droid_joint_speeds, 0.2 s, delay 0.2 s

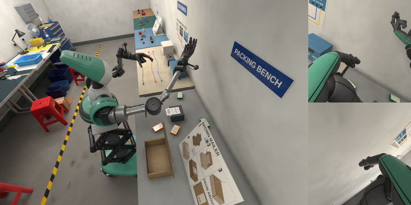R joints 97 23 -66 58 -118 -9 17, 768 -73 569, 36 24 90, 72 54 -43, 96, tips 15 -12 123, 24 105 124, 6 106 125, -10 40 66, -21 39 60. L joints 68 43 -19 135 58 -90 105, 458 85 423, 33 -80 -50, -93 -37 -1, 96, tips 15 12 123, 24 -105 124, 6 -106 125, -10 -40 66, -22 -39 60. Torso joints 223. Base. Camera 148 -891 961, 23 69 -69, 91 -41 -11

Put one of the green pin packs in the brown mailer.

[-0.39, -0.31, 0.26, -0.22, 0.33, -1.03, 0.66, 0.00, 0.000, 0.000, 0.000, 0.000, 0.000, 0.000, 0.000, 0.000, 0.000, 0.000, 0.000, 0.000, 0.000, 0.000, 0.000, 0.00, 0.00, 0.00, 0.00, 0.00, 0.00, 0.00, 0.00, 0.000, 0.000, 0.000, 0.000, 0.000, 0.000, 0.000, 0.000, 0.000, 0.000, 0.000, 0.000, 0.000, 0.000, 0.000, 0.000, 0.000, 0.000, 0.00]
